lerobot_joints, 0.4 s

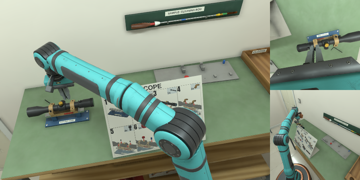R joints -46 14 74 0 92 46, 573 529 1042, 0 -1 -100, 0 100 -1, 7. Base. Camera -147 281 1757, 70 -6 -72, -15 -99 -7
{"j1.pos": -46.0, "j2.pos": 14.0, "j3.pos": 74.1, "j4.pos": -0.4, "j5.pos": 92.1, "j6.pos": 46.0, "grip.pos": 6, "forward.pos": 0.0, "left.pos": 0.0, "turn_left.pos": 0.0}

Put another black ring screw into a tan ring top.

{"j1.pos": -45.9, "j2.pos": 13.6, "j3.pos": 80.4, "j4.pos": 0.0, "j5.pos": 86.0, "j6.pos": 46.1, "grip.pos": 0, "forward.pos": 0.0, "left.pos": 0.0, "turn_left.pos": 0.0}
